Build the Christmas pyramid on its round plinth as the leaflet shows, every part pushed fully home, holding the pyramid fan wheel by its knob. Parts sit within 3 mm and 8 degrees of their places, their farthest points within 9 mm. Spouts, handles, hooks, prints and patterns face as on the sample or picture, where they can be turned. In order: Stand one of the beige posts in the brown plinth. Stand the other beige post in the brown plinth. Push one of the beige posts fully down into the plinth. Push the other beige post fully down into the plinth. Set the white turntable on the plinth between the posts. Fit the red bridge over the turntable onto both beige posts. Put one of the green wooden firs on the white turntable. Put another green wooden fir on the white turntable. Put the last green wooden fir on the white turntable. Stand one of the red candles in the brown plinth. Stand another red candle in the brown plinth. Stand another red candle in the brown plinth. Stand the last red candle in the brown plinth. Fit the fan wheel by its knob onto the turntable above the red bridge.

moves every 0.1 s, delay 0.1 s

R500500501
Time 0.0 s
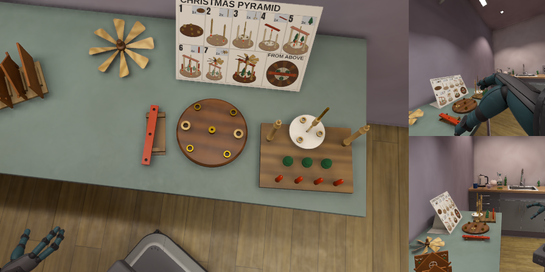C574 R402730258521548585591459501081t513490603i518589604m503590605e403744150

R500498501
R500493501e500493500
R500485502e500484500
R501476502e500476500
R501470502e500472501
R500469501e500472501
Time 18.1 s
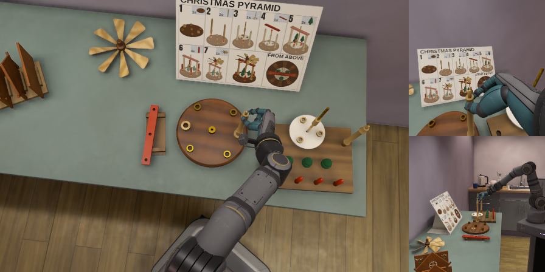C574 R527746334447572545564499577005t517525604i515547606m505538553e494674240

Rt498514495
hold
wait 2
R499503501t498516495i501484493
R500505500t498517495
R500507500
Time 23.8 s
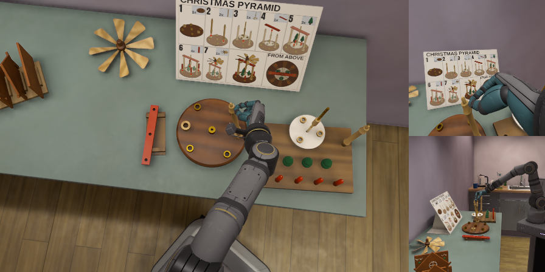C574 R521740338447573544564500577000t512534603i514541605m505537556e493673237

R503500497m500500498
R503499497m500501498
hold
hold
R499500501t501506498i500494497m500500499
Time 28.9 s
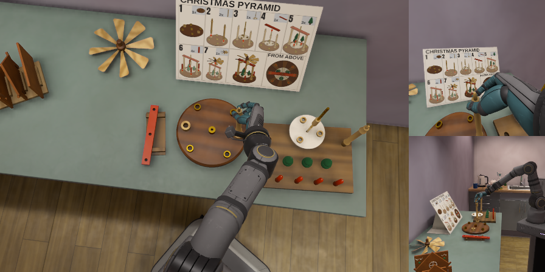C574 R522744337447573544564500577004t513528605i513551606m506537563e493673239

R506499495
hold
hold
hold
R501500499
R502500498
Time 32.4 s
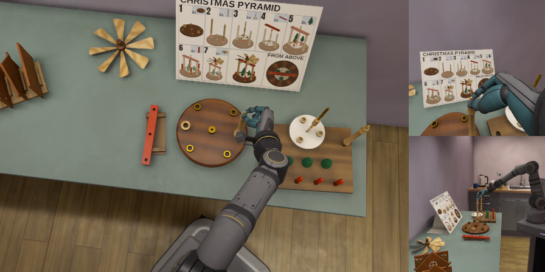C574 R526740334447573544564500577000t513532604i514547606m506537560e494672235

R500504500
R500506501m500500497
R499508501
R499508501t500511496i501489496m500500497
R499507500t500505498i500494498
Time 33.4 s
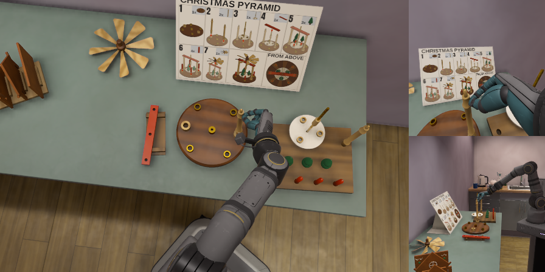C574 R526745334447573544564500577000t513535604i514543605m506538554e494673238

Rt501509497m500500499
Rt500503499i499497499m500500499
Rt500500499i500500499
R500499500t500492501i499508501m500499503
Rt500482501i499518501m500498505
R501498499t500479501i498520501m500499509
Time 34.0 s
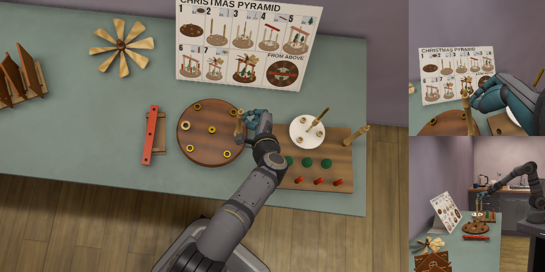C574 R526745334447573544564500577000t513532604i514547605m506537554e494673238

R502497499
R504494497i499507499
R507490494t500498499i500502499
R513483490500501500500
R523481487500503500500
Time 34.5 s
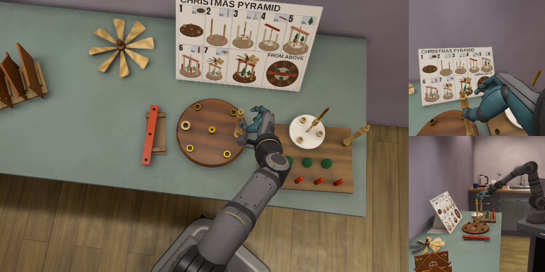C574 R528742332447573544564500577025t513514604i513565605m506537562e495672236

R536482486500506500500
R548488486500509500500
R556494488500511500500
R561499489501513500500
R563502490501514500500
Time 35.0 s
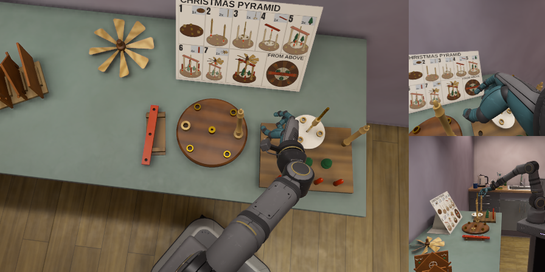C574 R546736326452572550572500569024t513514604i513565605m506537562e497673238

R564503490501514500500
R564504490500514500500
R564504490500514500500
R564505490501514500500
R563505489501513500500
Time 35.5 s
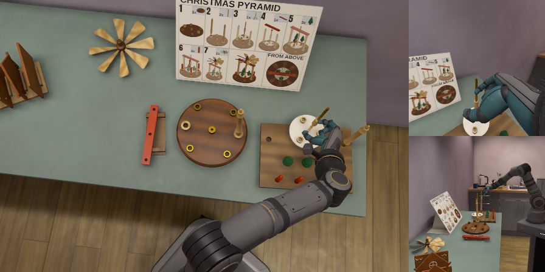C574 R577738322464572560586500551024t513514604i513565605m506537562e504680252

R562506490501512500500
R560507490501511500500
R556508492501510500500
R548509494500508500500
R539511499500507500500
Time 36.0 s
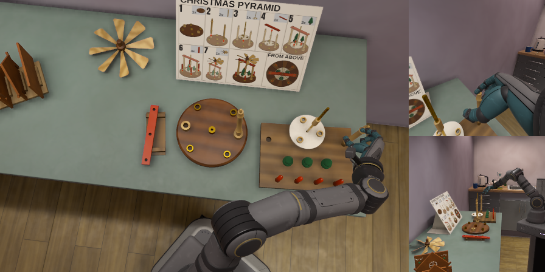C574 R601741318473571565592500539024t513514604i513565605m506537562e518690259

R528514504500505500500
R516515509501504499500
R506512509
hold
hold
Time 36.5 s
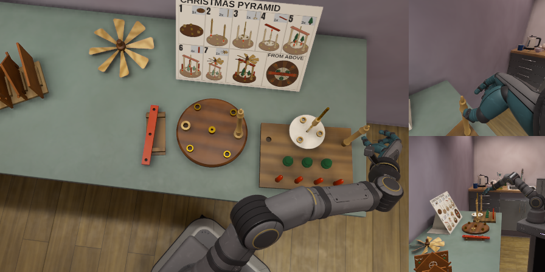C574 R611747320477570567594500533024t513514604i513565605m506537562e524697262

R499500501
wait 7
R498499500
hold
hold
hold
R496509510t500503500i500498500
R494517518t500505500i500495500
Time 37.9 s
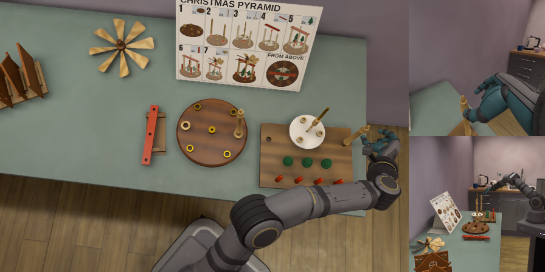C574 R611747320477570567595499533024t513514604i513565605m506537562e523697262

R493517518e498511511
R495510512t500504500i500495500e498507508
Rt500503500i500495500
Rt500503500
Ri500495500
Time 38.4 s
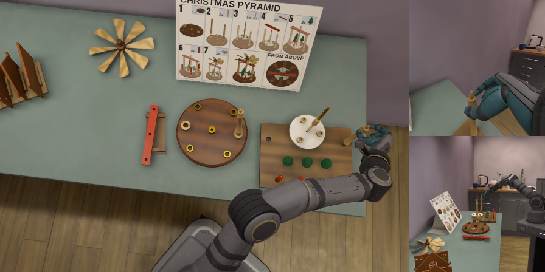C574 R609752326477571567594499533014t513520604i513557605m506537562e523699265

Rt500503500i500495500
Rt500503500i500495500
Ri500495500
Rt500503500i501495500
Rt500503500i501495500
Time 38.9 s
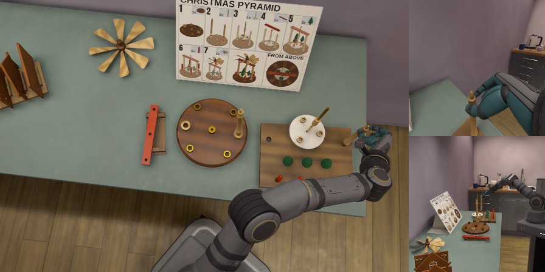C574 R609752326477570567594499533008t513523604i513551605m506537562e523699265

Rt500501500
Rt500503499i500496498
Rt500507498i501493497m500500498
Rt501511497i502490496m500500497
hold
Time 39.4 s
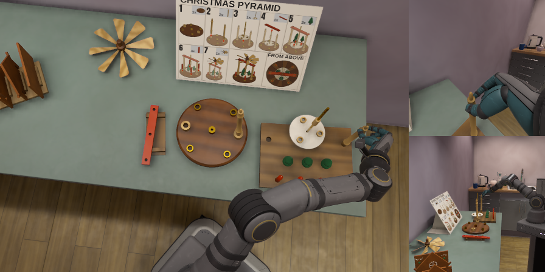C574 R609752326477571567594499533006t513524604i514548605m506537560e523699265

Rt501511497m500500497
R499494500i501489496m500500497
R498487501t501511497
R494478506499501500500m500500497
R488472512499502500500
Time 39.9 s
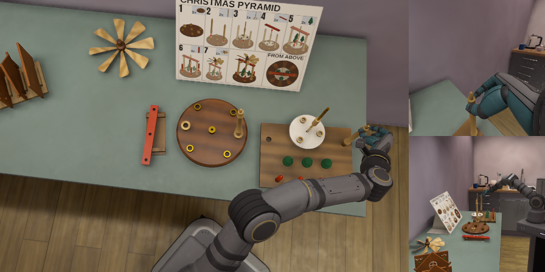C574 R609750326477571567595500533005t513525604i513548605m506537557e522698264

R480469520500503500500
R473469525500504500500m500500498
R466472531500505500500
R459475534500506500500
R452480535500507500500m500501499
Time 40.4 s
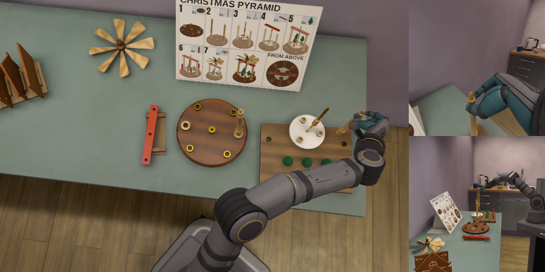C574 R598737337481571568596500526005t513525604i513548605m506537554e511692265

R447483534500507500500e455491503
R442488530500507500500e452493501
R439492526500507500500e450495499
R437496521500507500500e448496497
R435500518500507500500e446501497
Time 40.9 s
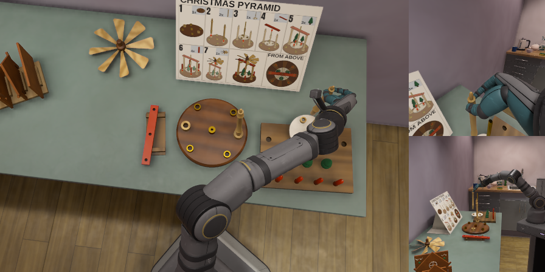C574 R577732348488571570599500517006t513525604i513548605m506538553e490689265

R434503515500507500500e443507497
R433505513500507500500
R433505510500507500500
R433505508500507500500
R433505506500507500500
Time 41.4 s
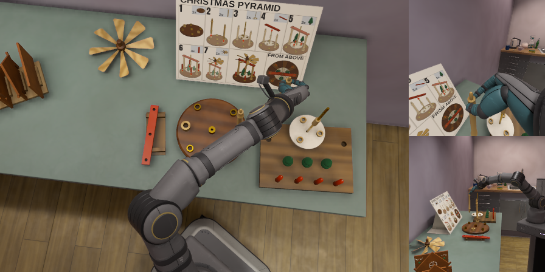C574 R549733354495571571600500506006t513525604i513548605m506538553e466695263

R433506505500507500500
R433506502500507500500
R433505499500507500500
R434503495500507500500
R435502491500507501500e465537477
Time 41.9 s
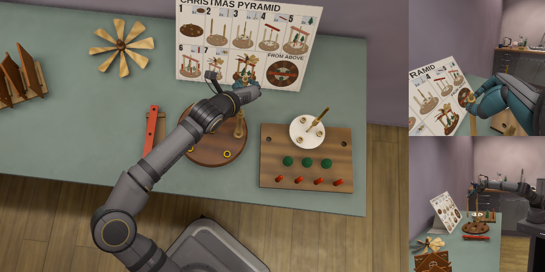C574 R517736355504571571600500495006t513525604i513548605m506538553e444711257

R439500486500506501500
R442500482500506500500
R448500479500505500500
R454502477500504500500
R462505479500503500500
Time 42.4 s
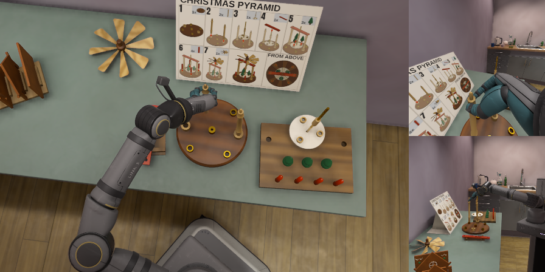C574 R495736348509570570599500487006t513525604i513548605m506538553e433722245

R470508482500503501500
R478510487
R485510491499502500500
R492509495
R496507497
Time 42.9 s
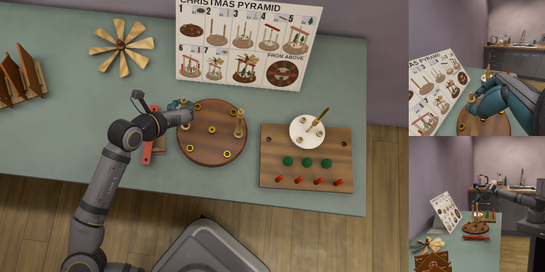C574 R484740341512570570599500483006t513525604i513548605m506538553e430727237

hold
R500502500
hold
hold
hold
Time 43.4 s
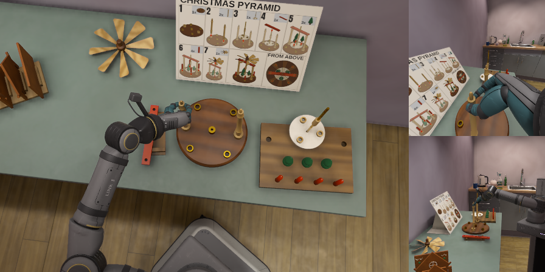C574 R483741340512571570599500483006t513525604i513548605m506538553e429728237

hold
hold
R501500501t502512497i502490497
hold
hold
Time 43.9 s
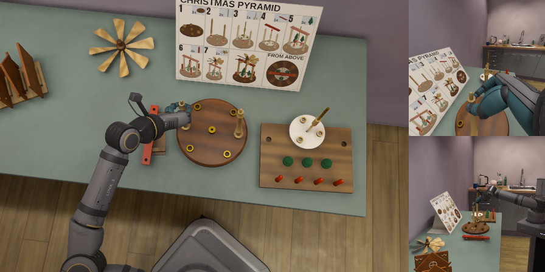C574 R483741340512571570599500483006t513525604i514549605m506538553e429728237

hold
R501501501
hold
R501502501
hold
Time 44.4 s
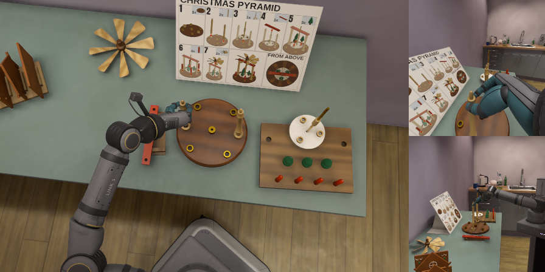C574 R484742341512571570599500483005t514526604i514549606m506538553e430728237

R500501501
hold
hold
R501500500
R501501499
R502501499
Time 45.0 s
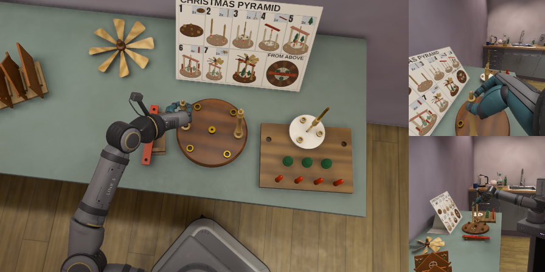C574 R484742341512571570599500483005t514526604i514549606m506538553e430728237

R501501499
hold
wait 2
R501500500
R501501500
R501502500
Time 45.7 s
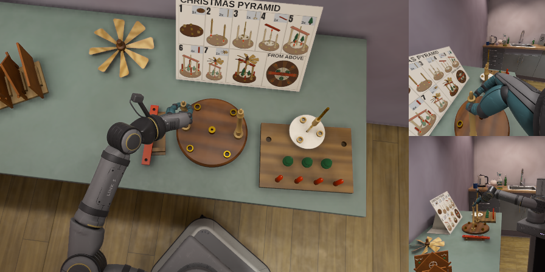C574 R484742340512571570599500483005t514526604i514549606m506538553e429728237

R501504500
R500504500
R500505500
R499505501
R498505501500500499500
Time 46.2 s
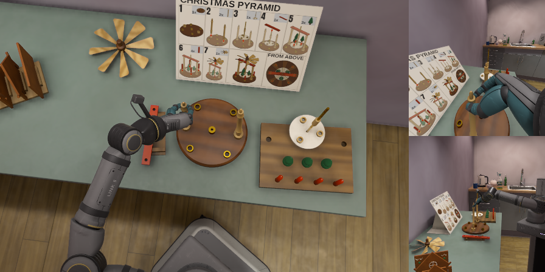C574 R484744340512571570599500483005t514526604i514549606m506538553e429729237

R497505502499500498500
R497505502
R498505502
hold
hold
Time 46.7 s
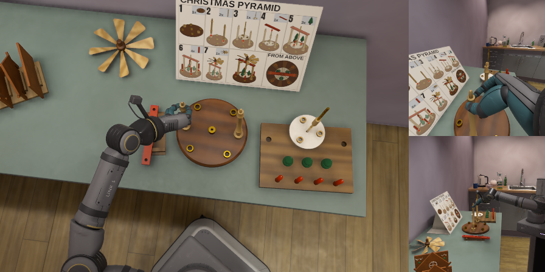C574 R483745340513571570599498483005t516526604i514549606m506538553e429730237

hold
R500504501
R500505501t499510497i501488495e500507502
R500505501e500507502
Re500505501
hold
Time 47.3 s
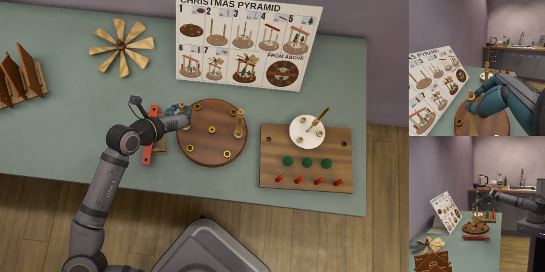C574 R483746340513571570599498483006t515525604i513548605m506538553e429731237

hold
Rt499506499i501495499
R500502501t500501500i500501500
R500501500t500499500
R500499500t500498500i500501500
R500495498t500498500i500501500
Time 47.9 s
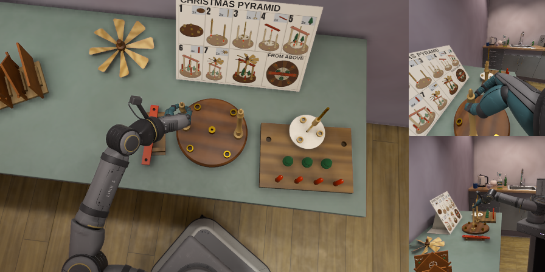C574 R483746340513571569599498483008t515523604i513550605m506538553e429731237

R499491496t500497500i499503500
R499482492500500499500t499492500i499511500m500499503
R498475490498499498500t498487500i499516500
R499473493494497495500t498483500i500520500m500499506
R500476498489495492500t498485500i500516500m499500505
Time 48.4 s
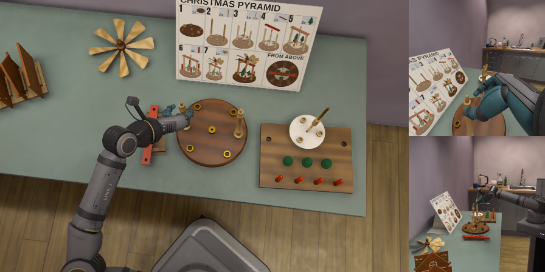C574 R482738337514572568599496485028t514511605i512565606m506537556e429728235

R501482505485493489500t499492500m499500505
R502486510483492488500m500500504
R503490512483491487500i500502500
R504492512483492487500m500500501
R504493511484492487500
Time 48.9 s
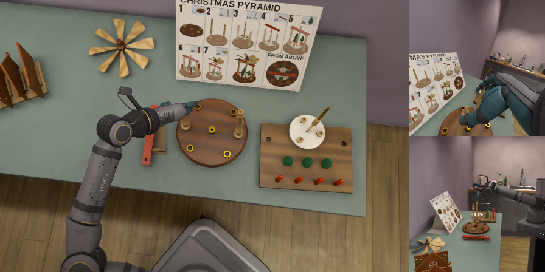C574 R484732340522584549597474501041t513503605i512576606m505537562e431723240

R504493510484492488500
R504493510484492488500
R505493509483492488500
R504493509483491487500
R505494508483491487500
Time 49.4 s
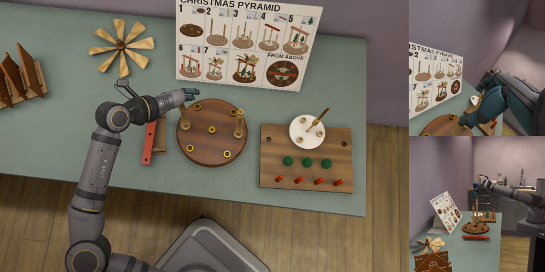C574 R486730343532589533590461519041t513503605i512576606m505537562e434720246

R505494508484492488500
R506494508485492489500
R504496506489495492500
R502498503
hold
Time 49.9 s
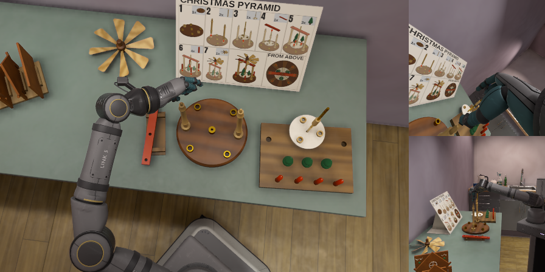C574 R488728345543588519581453535041t513503605i512576606m505537562e437718250

hold
hold
Rt513507501i501507499m500500505
Rt537528495i504524493m499509527
Rt547549481i506534485m498545543
Rt533564466i507532482m498582525
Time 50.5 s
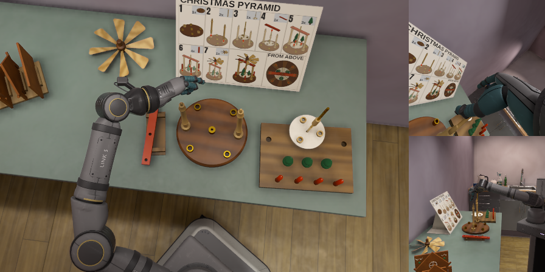C574 R488728345543588519581453536033t556534596i517602597m503558600e437718250

Rt501562461i506520486m500583497
Rt487541473i504510492
Rt485520488i503506494
Rt491507496i501504495m500506494
R501502500t495503499i501503496
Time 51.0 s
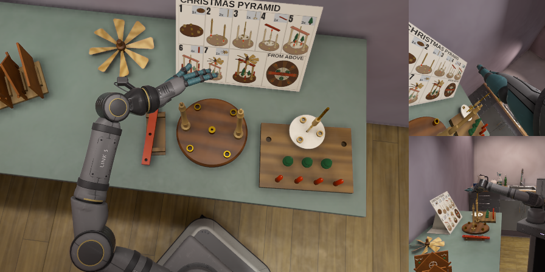C574 R488728345543588519581453535025t549586563i522619583m504628587e437718250

R500511500e497509499
R500523501
R499534501
R500541501
R500541500
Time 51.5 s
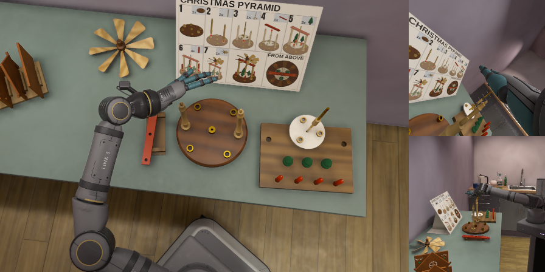C574 R488738346543588519581453535025t547587563i523620581m504629586e435724249

R500537500
R500528500
R501519500
R500511500
hold
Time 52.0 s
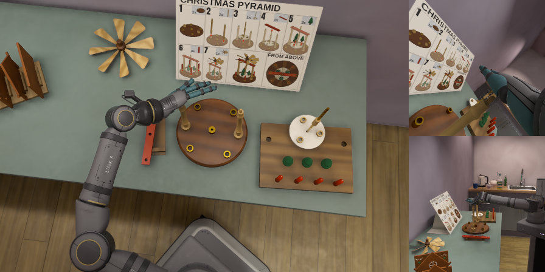C574 R488750345543588519581453535025t547587563i523620581m504629586e433729248

hold
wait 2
R501502501
R501504501
R501506500
R500506500
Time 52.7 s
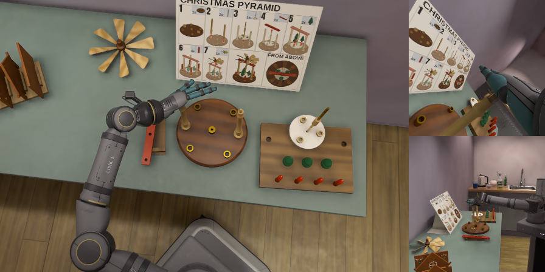C574 R488751345543588519581453535025t547587563i523620581m504629586e433730248

R500507500
R500507501
R501507501
R501506501
R501506501
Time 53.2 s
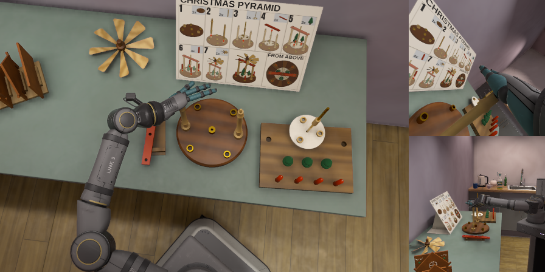C574 R488754346543588519581453536025t547587563i523620581m504629586e433731248

R501507500
R501508500
R501510501
R500511501
R500512501
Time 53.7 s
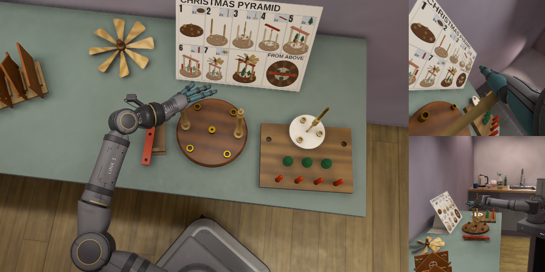C574 R488755345543589519581454536025t547587563i523620581m504629586e433731248

R500513501
R501514501
R501514502
R501514502
R501514502
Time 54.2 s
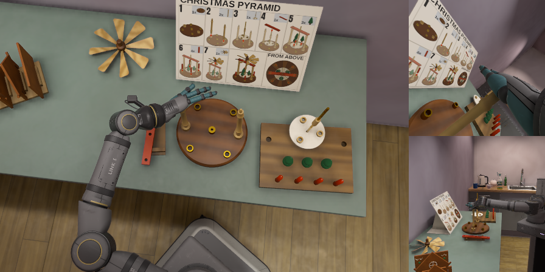C574 R488758345542589519581454536025t547587563i523620581m504629586e433732248

R501514501
R501513501
R500514501e499512499
hold
R500514502500500498500
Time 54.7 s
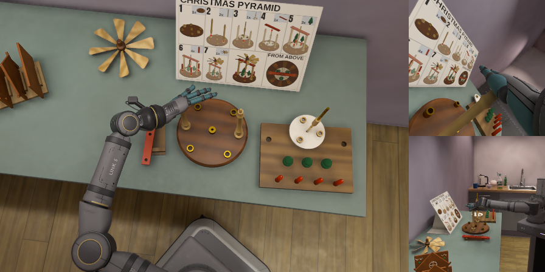C574 R488759345542589519581454536025t547587563i523620581m504629586e433733248

hold
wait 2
R503512502
R505510501
R506508501
R506507501
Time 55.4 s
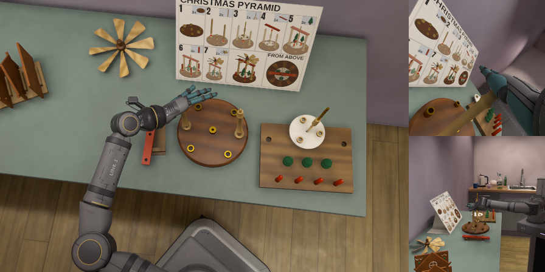C574 R488759345542589519581454536025t547587563i523620581m504629586e433733248

R504506501
hold
hold
hold
R501502501
R501495501
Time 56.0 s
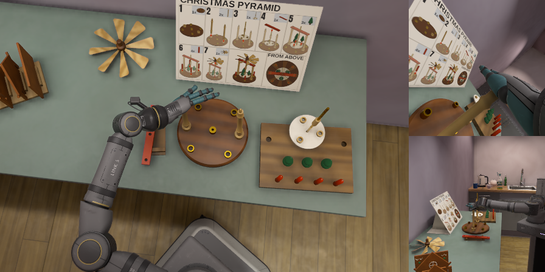C574 R489759345543588519581453536025t547587563i523620581m504629586e433734248

R501486501
R503476500501499499500
R513471499500496500500
R525470497500493500500
R540476496500490500500
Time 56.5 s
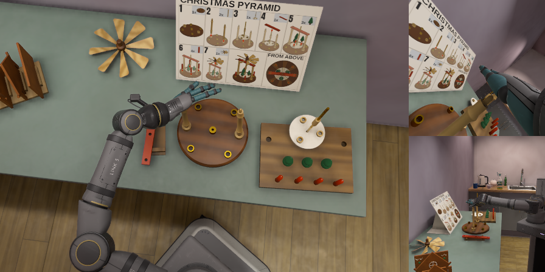C574 R495749345542588521579453540025t547587563i523620581m504629586e433728247

R550483495500488500500
R556489494500487500500
R557491494500487500500
R553493494501488499500
R547496495501490499500
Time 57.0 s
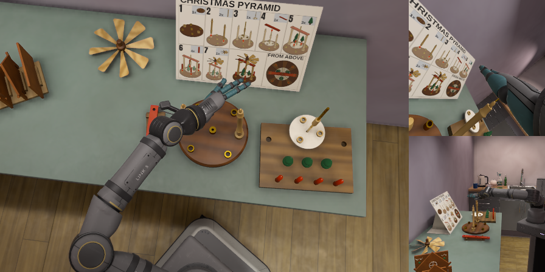C574 R518744343537588528570453554025t547587563i523620581m504629586e439710248

R537503497501492499500
R527511498500494500500
R516517499500496500500
R508517499
R503512500500499500500
